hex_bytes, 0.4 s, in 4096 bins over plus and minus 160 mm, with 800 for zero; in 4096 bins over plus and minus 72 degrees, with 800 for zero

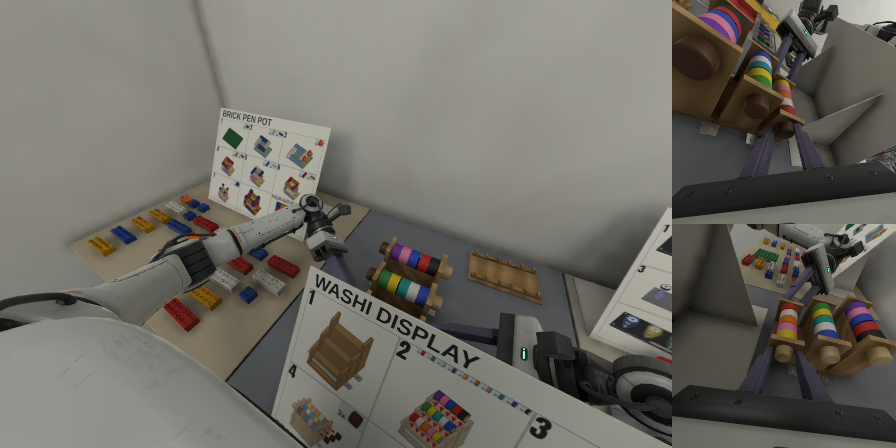R 182 453 194, -64 61 47, 51 -12 85, 43. L 44 456 284, 44 43 -79, -36 -72 -60, 37. Base. Camera 515, 0 63 77, 100 0 0

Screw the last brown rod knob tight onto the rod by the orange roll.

7FE7FB7F97FC8017FBD8A800800800800800800D80800800800
